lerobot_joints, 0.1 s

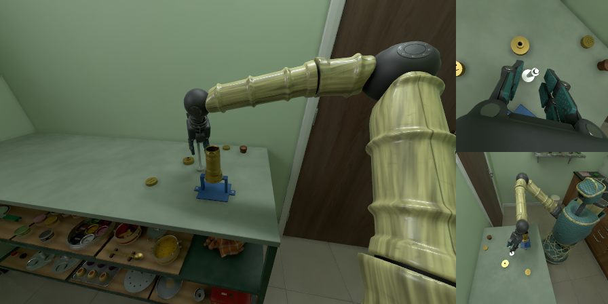R joints 140 35 57 112 100 66 71, 739 -101 129, 47 -1 -88, -3 -100 -1, 42. Torso joints 394. Base. Head -19 28. Camera 137 -30 421, 84 -28 -47, -32 -95 0
{"j1.pos": 139.6, "j2.pos": 35.2, "j3.pos": 57.0, "j4.pos": 111.8, "j5.pos": 99.6, "j6.pos": 65.8, "j7.pos": 71.2, "grip.pos": 38, "t1.pos": 394.2, "forward.pos": 0.0, "left.pos": 0.0, "turn_left.pos": 0.0, "pan.pos": -18.7, "tilt.pos": 28.0}

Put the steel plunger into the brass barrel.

{"j1.pos": 139.6, "j2.pos": 35.2, "j3.pos": 57.0, "j4.pos": 111.8, "j5.pos": 99.6, "j6.pos": 65.8, "j7.pos": 71.2, "grip.pos": 2, "t1.pos": 394.2, "forward.pos": 0.0, "left.pos": 0.0, "turn_left.pos": 0.0, "pan.pos": -18.6, "tilt.pos": 28.0}
